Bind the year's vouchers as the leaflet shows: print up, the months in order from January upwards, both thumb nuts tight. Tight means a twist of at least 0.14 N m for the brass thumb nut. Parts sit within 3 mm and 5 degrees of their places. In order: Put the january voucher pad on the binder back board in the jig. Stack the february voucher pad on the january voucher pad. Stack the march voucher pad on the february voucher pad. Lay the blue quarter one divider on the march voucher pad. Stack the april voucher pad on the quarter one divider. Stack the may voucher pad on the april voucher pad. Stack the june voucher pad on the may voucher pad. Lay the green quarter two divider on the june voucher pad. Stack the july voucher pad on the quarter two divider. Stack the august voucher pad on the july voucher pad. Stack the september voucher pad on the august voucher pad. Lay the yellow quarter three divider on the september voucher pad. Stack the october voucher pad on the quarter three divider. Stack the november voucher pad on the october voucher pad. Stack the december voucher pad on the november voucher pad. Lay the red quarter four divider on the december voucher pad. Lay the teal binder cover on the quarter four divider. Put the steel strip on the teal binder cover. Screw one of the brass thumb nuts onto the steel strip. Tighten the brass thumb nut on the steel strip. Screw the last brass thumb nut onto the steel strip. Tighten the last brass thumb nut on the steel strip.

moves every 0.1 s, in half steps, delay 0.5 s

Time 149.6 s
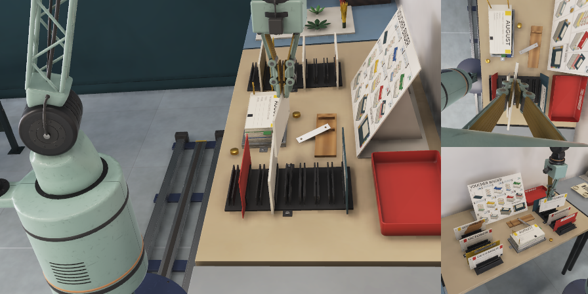C534 R516676568496600501595504470005e426520559

R511508585524572509500
R512508583526572508500
R512508583527572504500
R512512578527566501500
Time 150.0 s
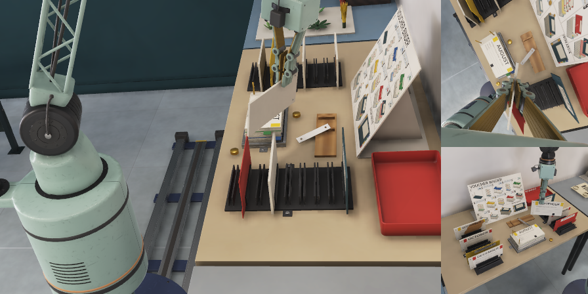C534 R518678585486598512570518431005e436524562

R509522569528556499500
R507544551531536496500
R505564530534520496500
R505568515531508496500
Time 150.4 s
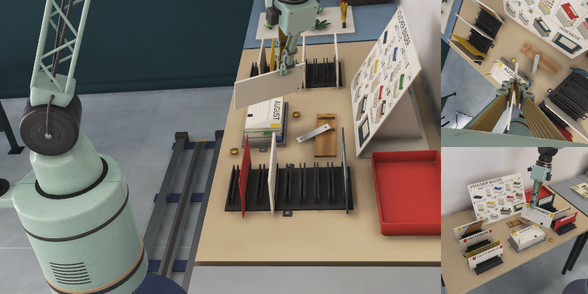C534 R520680602489594532526534410005e438525563

R504562510524504498500
R502550510513502498500
R502542510
R499526507500500500500
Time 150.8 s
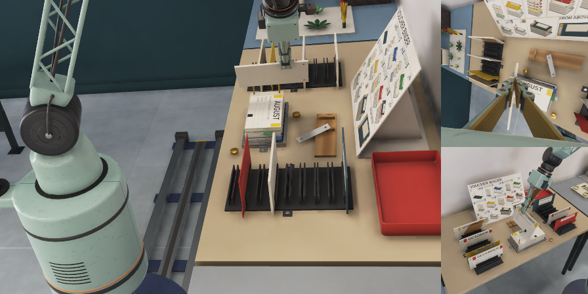C534 R522684617505587550491550414005e437525563

R500512503500500500500
hold
hold
R499500499500500500540
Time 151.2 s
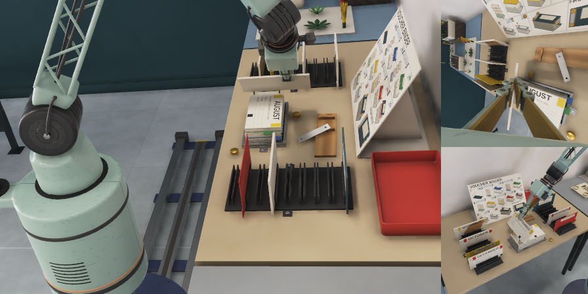C534 R522697620509577564489564424005e451532561

R500500497500500500540
R500500500497500500540
R502502504494500500540
R500508508489500503540
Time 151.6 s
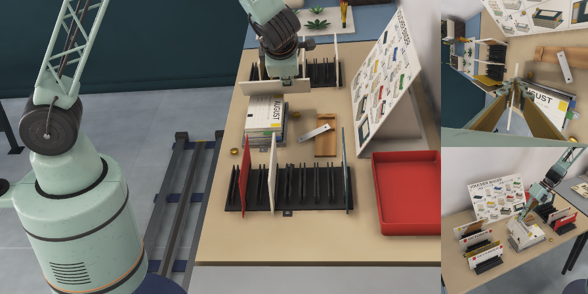C534 R522700621509576564489564424005e454534561

R502516507483500503540
R500528511475500503540
R500536514469500504540
R503542520465500505540
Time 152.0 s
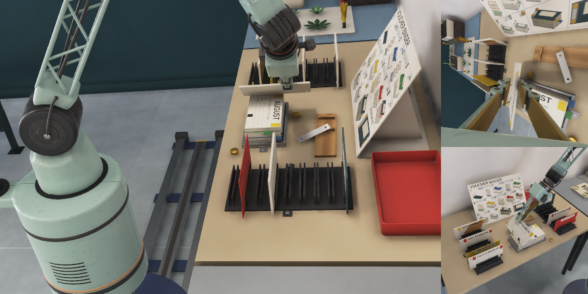C534 R522700621509577563489564424032e454534561

R503544523463500504529
R506540520463500504500
R507530510465500502500
R511520503468498502500
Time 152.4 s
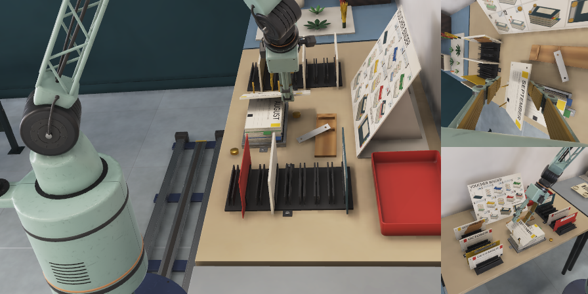C534 R522704622507585553488553416089e453534566

R514518500468498502500
R518520495465498505500
R521518492466498504500
R520512494475498501500
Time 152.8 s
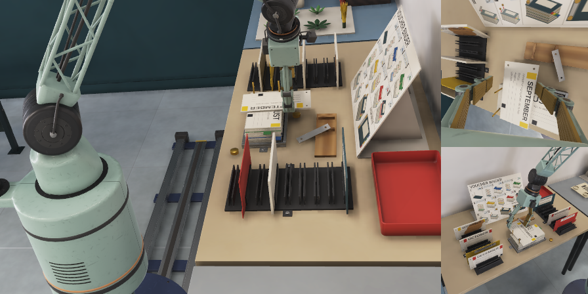C534 R523713626503595531487531406125e454536578

R511506497484500499500
hold
hold
hold
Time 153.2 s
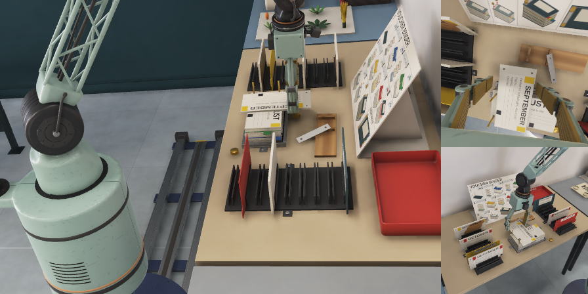C534 R527716626500600509488509401125e457540588

hold
hold
R500500500500498500466
hold
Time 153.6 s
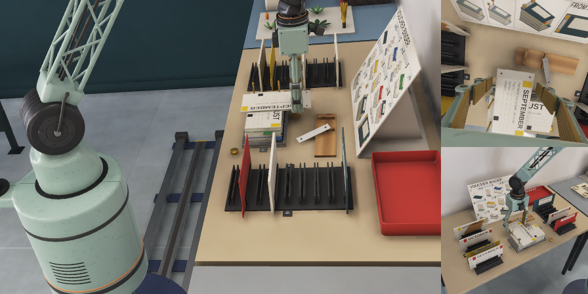C534 R529718625500600500488500401125e459543594

R500500500500500500500
hold
hold
hold
hold
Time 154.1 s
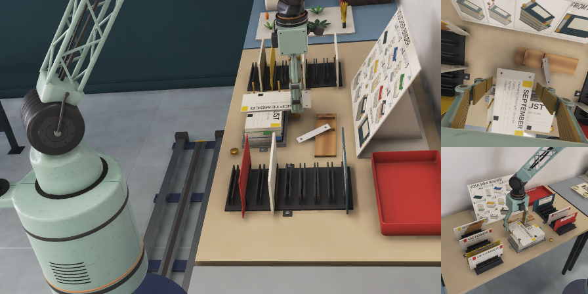C534 R529718625500600500489500401125e459543594

R498484496500496500500
R497464492500490500500
R493442485500474500500
R487432482501458501500
R474448489500442503500
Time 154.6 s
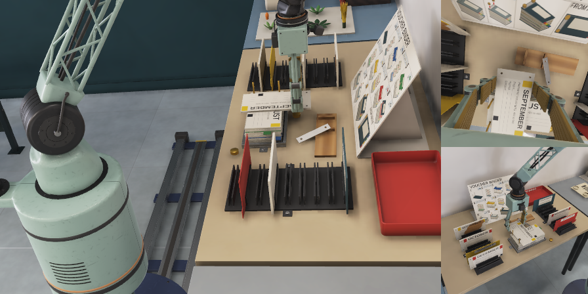C534 R529718625500600500489500401104e459543594

R465474502499432501500
R458496512499424501500
R452500515499422501500
R451502517500422503500
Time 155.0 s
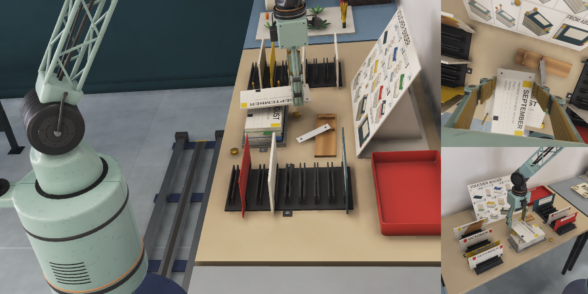C534 R528710623501600500502500400104e455539591

R451502517500422503500
R454502517500422503500
R454502514500426503500
R464502512500440503500
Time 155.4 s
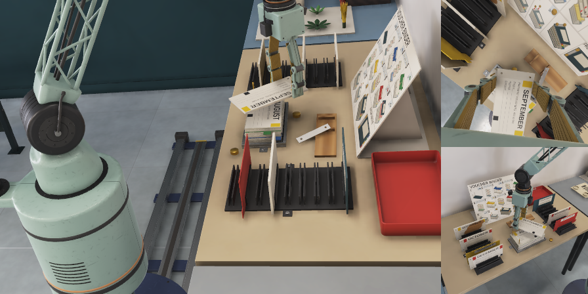C534 R520704623501600500550500413104e447534589

R472500509500454503500
R483500506500470503500
R489500503500480503500
R494500503500490500500
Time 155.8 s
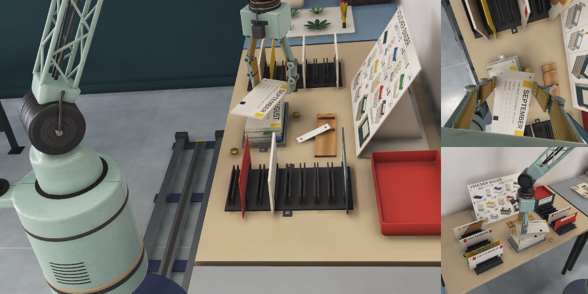C534 R510705627501600500589499454104e441532591

R499500501500496500500
R500498500
hold
hold
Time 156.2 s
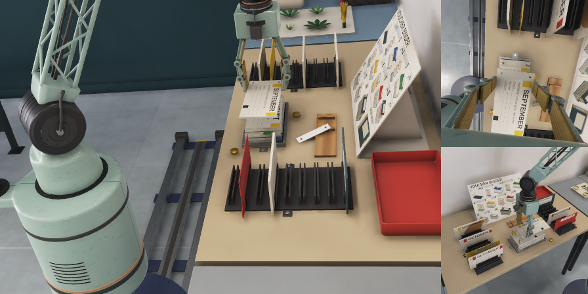C534 R505705629500600500599500483104e438530592

R500500500
hold
hold
R503500514
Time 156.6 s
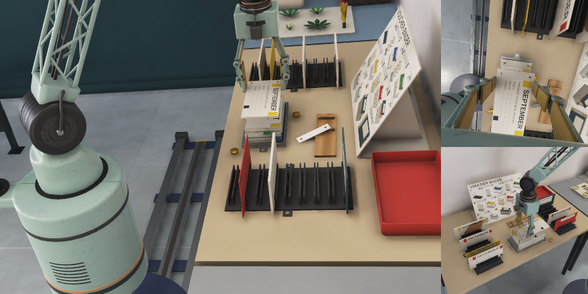C534 R505705629500600500599500486104e438530592

R504500528
R505500535497498500500
R504500531
R502506518501498499500
R502514507
R500518500503500500500
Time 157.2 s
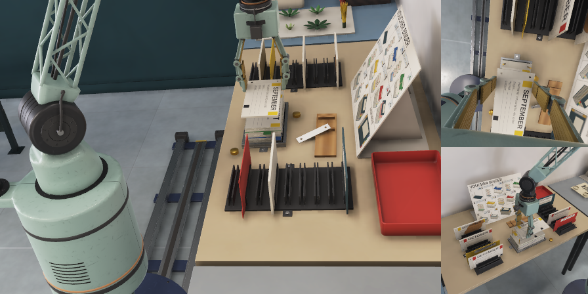C534 R505705630500600500599500486104e438530592

R501520499
R500530500
R500540500
R500540500
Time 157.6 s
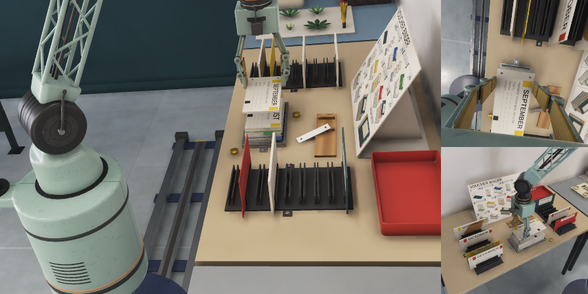C534 R506706636500600499599500487104e439532596

R500530500
R500516500
hold
hold
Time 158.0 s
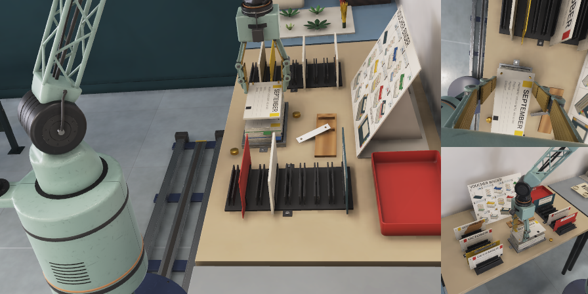C534 R506712636500600500599500487104e442534597

hold
R500478500500500500512
R500460500
R500464500
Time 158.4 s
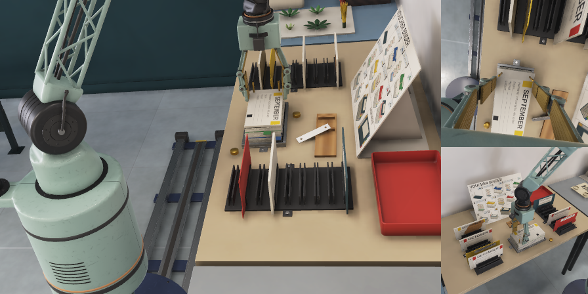C534 R506717636500600500599500487104e446537600

hold
hold
hold
hold
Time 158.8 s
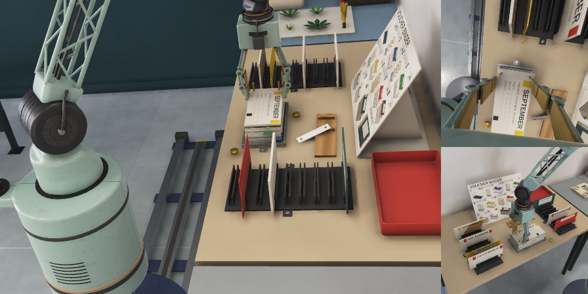C534 R506715636500600500599500487106e445536599

hold
R498476493500500500460
R498450490500500500460
R502430504500502500460
R508436532
